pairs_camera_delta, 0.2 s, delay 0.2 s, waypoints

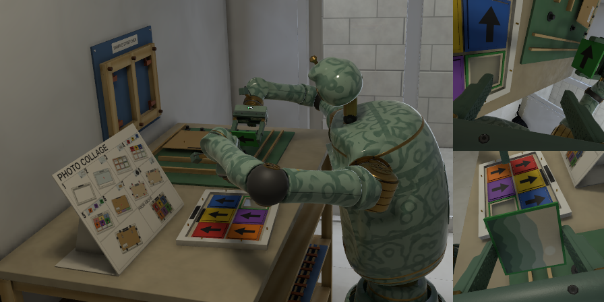R 64 -44 1946, -21 83 -52, -96 -7 27, 79. L 28 44 1726, 24 29 92, 13 -95 27, 86. Base. Camera 791, -6 -94 -35

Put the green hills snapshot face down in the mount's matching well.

R: position x=-17 y=+3 z=-54 rotation rx=-18.6 ry=-0.1 rz=+5.6 grip=-5 | L: position x=-15 y=-23 z=+12 rotation rx=+18.4 ry=+1.9 rz=-5.4 | base forward=+0 left=+0 turn_left=+0.0
